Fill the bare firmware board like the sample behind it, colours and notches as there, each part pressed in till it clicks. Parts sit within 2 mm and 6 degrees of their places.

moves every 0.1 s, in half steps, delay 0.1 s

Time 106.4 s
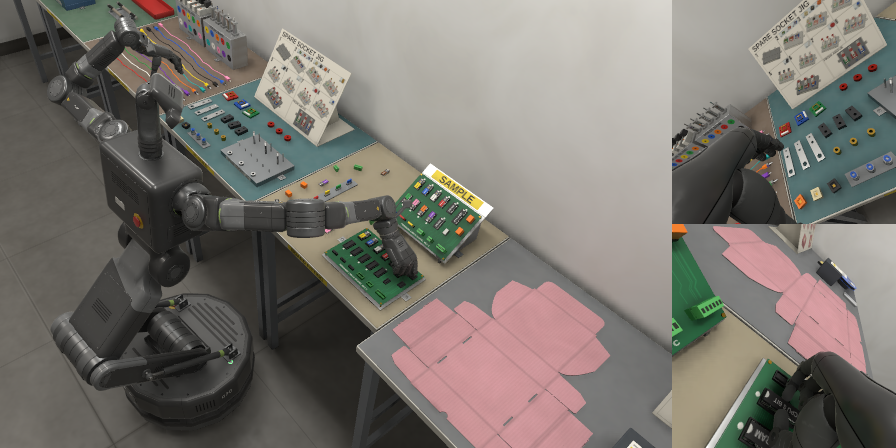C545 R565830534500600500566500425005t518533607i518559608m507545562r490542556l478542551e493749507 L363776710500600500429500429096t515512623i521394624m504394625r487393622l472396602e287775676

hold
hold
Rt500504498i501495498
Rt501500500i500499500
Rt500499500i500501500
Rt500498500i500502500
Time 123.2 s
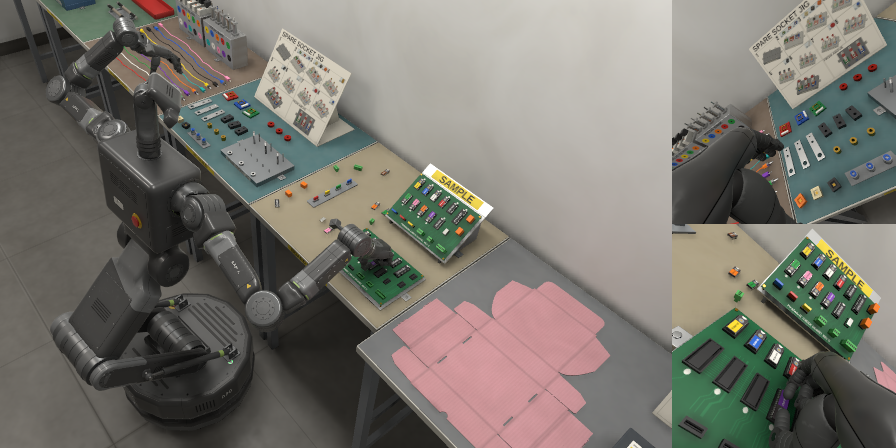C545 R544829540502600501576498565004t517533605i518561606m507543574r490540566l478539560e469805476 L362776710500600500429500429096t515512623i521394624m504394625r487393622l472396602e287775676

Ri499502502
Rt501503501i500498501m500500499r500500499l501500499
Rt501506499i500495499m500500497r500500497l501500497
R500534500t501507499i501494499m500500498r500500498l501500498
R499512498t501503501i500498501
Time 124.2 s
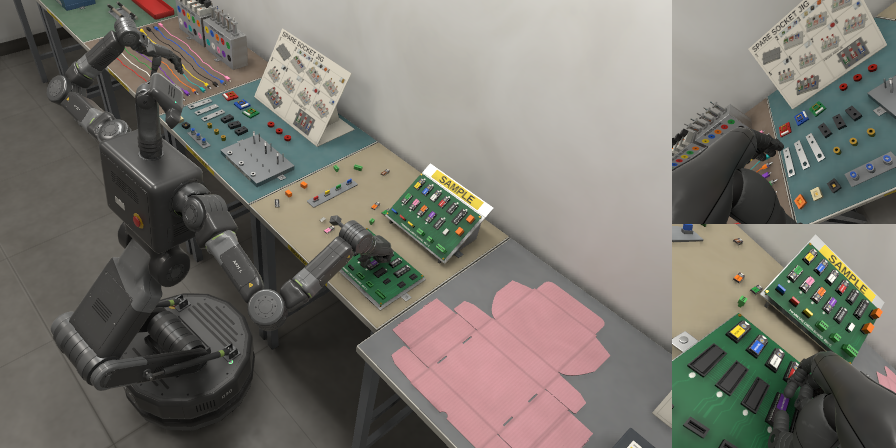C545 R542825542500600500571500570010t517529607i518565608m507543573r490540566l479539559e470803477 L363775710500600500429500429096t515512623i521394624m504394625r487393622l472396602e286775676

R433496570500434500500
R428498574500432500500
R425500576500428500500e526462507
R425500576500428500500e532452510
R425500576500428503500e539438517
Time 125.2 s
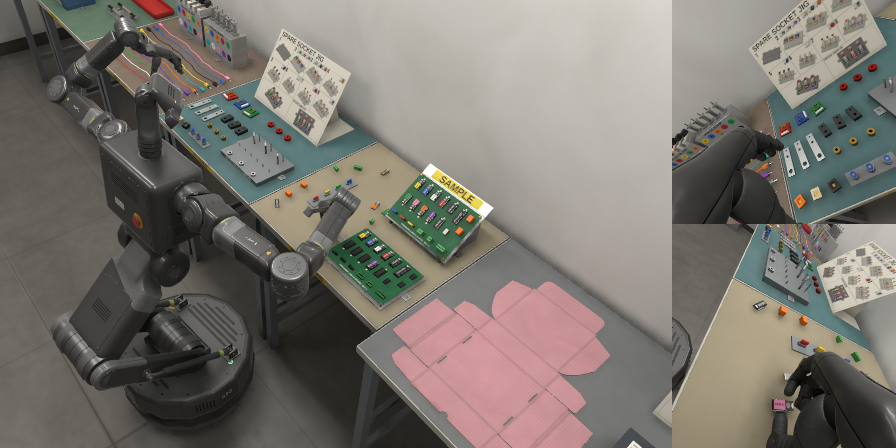C545 R506824576500600500464501593011t518528607i518566608m507543574r490540566l479539559e485774486 L363776710500600500429500429096t515512623i521394624m504394625r487393622l472396602e287775676

R427500578501428502500
R425500576501428502500
R425500576501428502500
R424500575501428502500
R425500576501428502500
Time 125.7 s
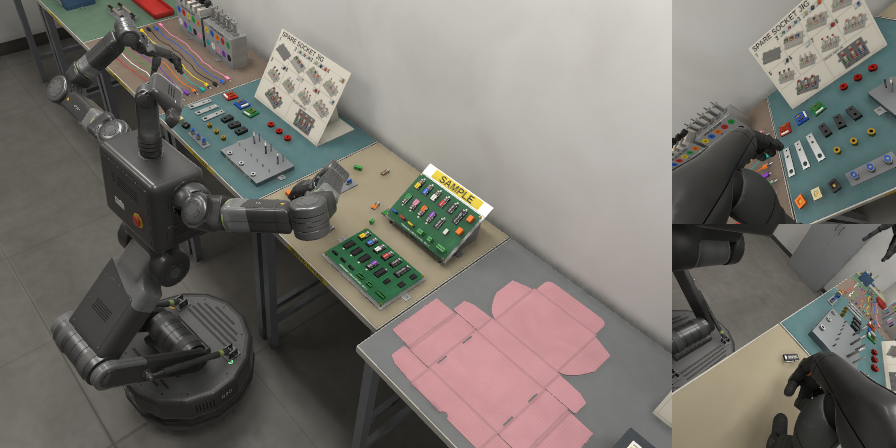C545 R487824595501600499415501553011t518528607i518566608m507543574r490540566l479539559e496751514 L363776710500600500429500429096t515512623i521394624m504394625r487393622l472396602e287775676

R427500572501430502500
R434502564501438502500
R445504553500448500500e504514597
R464512535500464500500e503520567
R480516519501478502500e501518546
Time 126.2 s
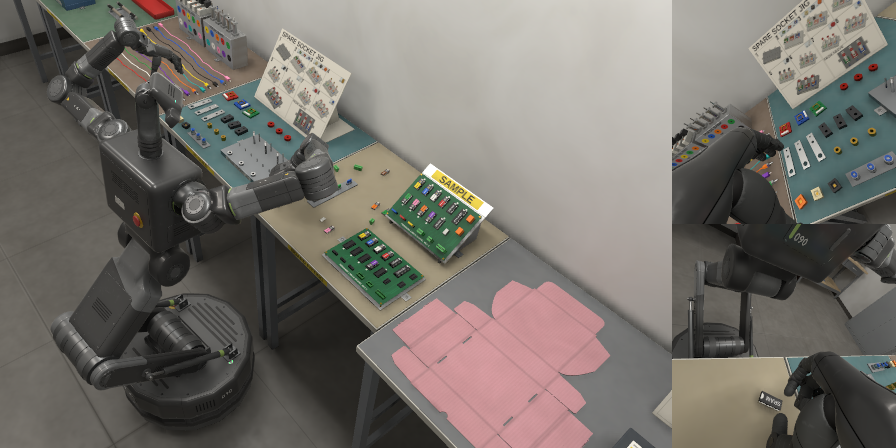C545 R469825612500600499400500498011t518528607i518566608m507543574r490540566l479539559e499749545 L363776711500600500429500429096t515512623i521394624m504394625r487393622l472396602e287775676

R492512506e501510517
hold
R499500498502500499500
R500500497
hold
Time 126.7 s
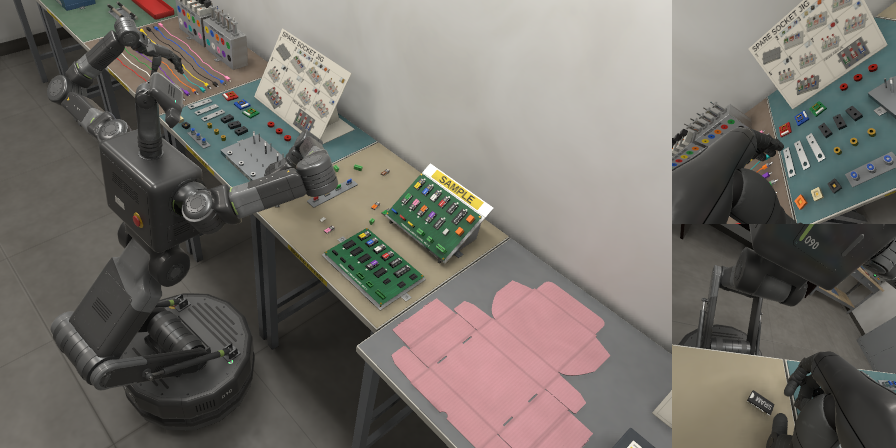C545 R466828615500600500401500488011t518528607i518566608m507543574r490540566l479539559e499751551 L363776711500600500429500429096t515512623i521394624m504394625r487393622l472396602e287775676

R501504492
R499518480
R498528476
R498532481
R500526490
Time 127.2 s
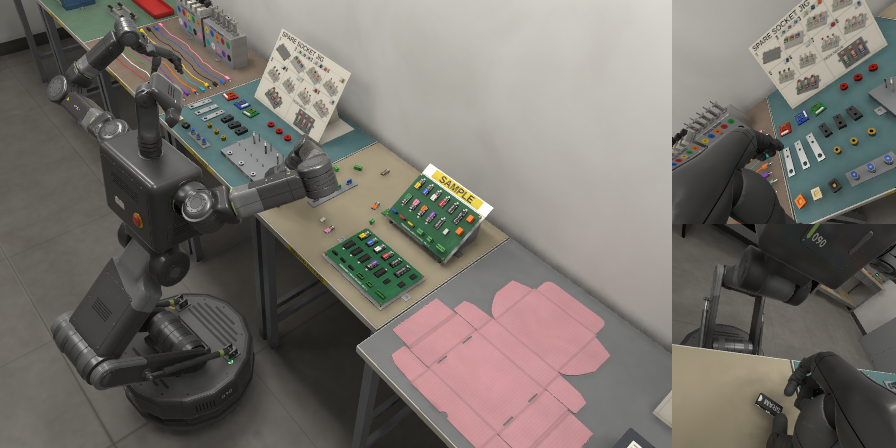C545 R466831612500600500401500488011t518528607i518566608m507543574r490540566l479539559e500753549 L363776711500600500429500429096t515512623i521394624m504394625r487393622l472396602e287775676

R501518494
hold
hold
hold
Rt500505500i500495500
hold
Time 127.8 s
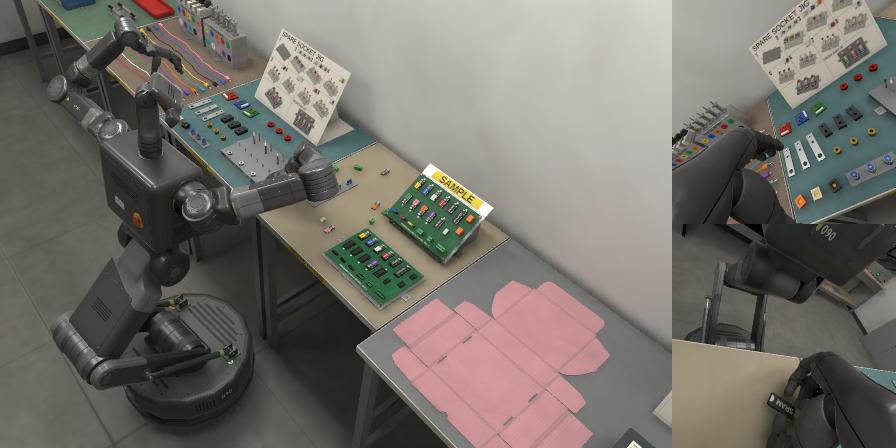C545 R466835611500600500401500488011t518528607i518566608m507543574r490540566l479539559e501755549 L363776711500600500429500429096t515512623i521394624m504394625r487393622l472396602e287775676

Ri501495500
Ri501495500
Ri501495500
Rt500499499i500499499
Rt500501498i500497498m500500499r500500499
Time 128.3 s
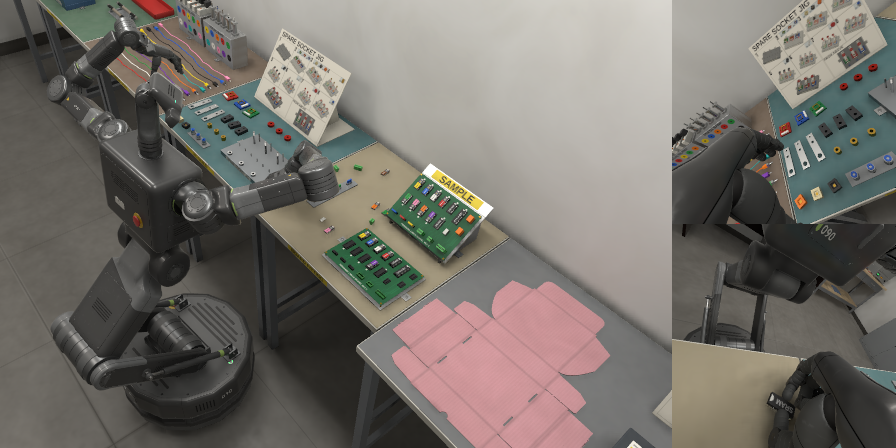C545 R466835611500600500401500488004t518533607i518559609m507543574r490540566l479539559e501754549 L363776711500600500429500429096t515512623i521394624m504394625r487393622l472396602e287775676

Rt501505496i501495496m500500497r500500497l500500497
Rt501508496i501493496l501500497
Rm500500497r500500497
Rt500508496i502491495m500500497r500500497l501501498
Ri502491496m500500497l501500498
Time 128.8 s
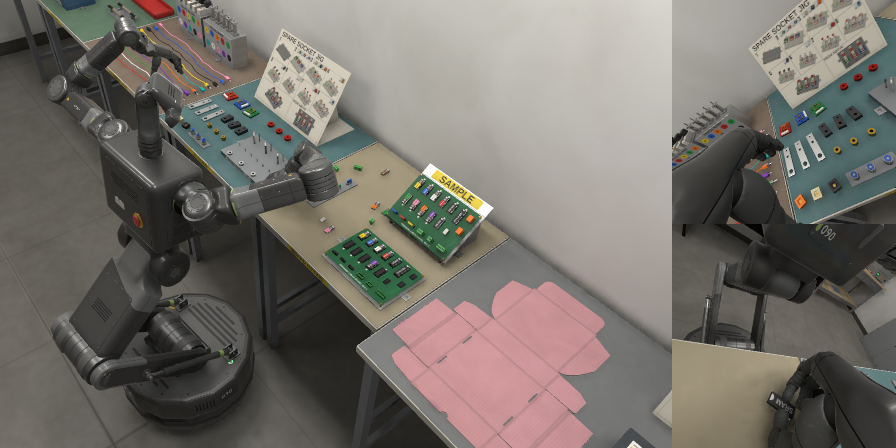C545 R466835611500600500401500488004t518533606i518559608m507543571r490540563l479539557e501754549 L363776711500600500429500429096t515512623i521394624m504394625r487393622l472396602e287775676

Rm500500497r500500497l500500498
Rm500500497r500500497l500500498
hold
Ri501491495m500500497r500501497l500501498
hold
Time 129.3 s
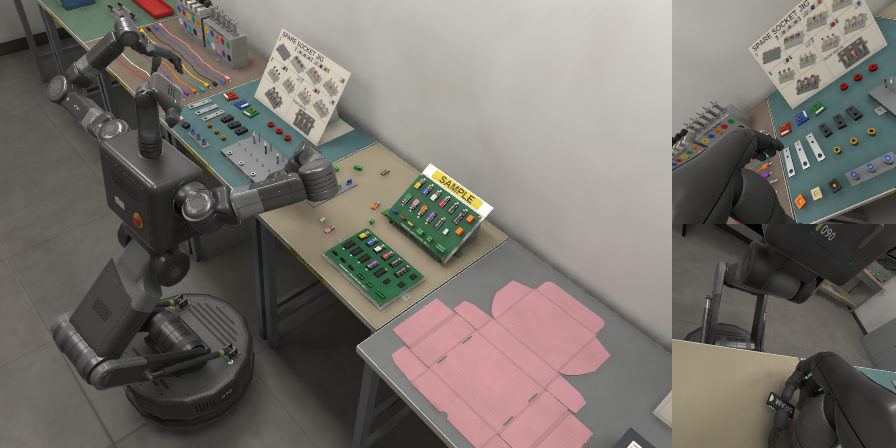C545 R466835611500600500401500488004t518533606i519559608m507543567r490540559l479540554e501754549 L363776711500600500429500429096t515512623i521394624m504394625r487393622l472396602e287775676

R500500497
R501500494m500501498r500501499l500501499
hold
hold
Rm500501499r499502499l500501499
